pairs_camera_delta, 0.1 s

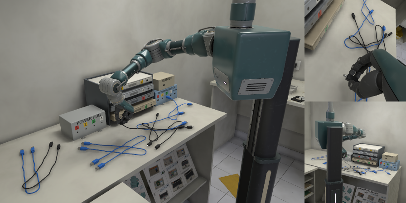R -153 95 1181, -25 88 40, 78 -6 62, 7, tips 15 36 123, 23 58 125, 6 59 125, -10 43 56, -22 41 51. Base. Camera 639, -1 -92 -38

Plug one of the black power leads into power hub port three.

position x=-48 y=+22 z=+7 rotation rx=-0.5 ry=-4.8 rz=-0.9 grip=-7 thumb thumb_x=+4 thumb_y=+28 thumb_z=-13 index index_x=-2 index_y=-14 index_z=-6 middle middle_x=-1 middle_y=-14 middle_z=-7 ring ring_x=-1 ring_y=+0 ring_z=+0 little little_x=+0 little_y=+0 little_z=+0 | base forward=+0 left=+0 turn_left=+0.0
